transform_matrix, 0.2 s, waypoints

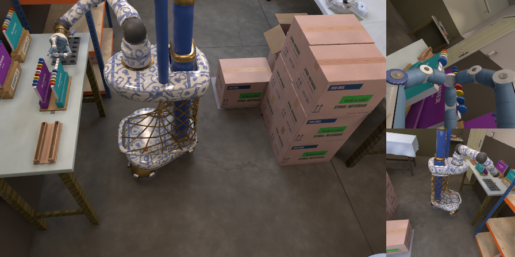R 443 -26 935, -4 100 5, 87 1 49, 17, tips 0 -16 132, 13 9 133, -16 9 131. Base. Camera -21 1178 1915, -12 -58 -80, -99 12 6
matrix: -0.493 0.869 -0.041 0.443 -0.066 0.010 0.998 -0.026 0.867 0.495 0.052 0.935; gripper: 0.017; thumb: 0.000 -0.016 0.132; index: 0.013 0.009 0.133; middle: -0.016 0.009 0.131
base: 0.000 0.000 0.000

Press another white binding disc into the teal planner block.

matrix: -0.492 0.869 -0.040 0.443 -0.064 0.010 0.998 -0.017 0.868 0.494 0.051 0.927; gripper: 0.003; thumb: 0.000 -0.015 0.131; index: 0.011 0.008 0.132; middle: -0.014 0.008 0.130
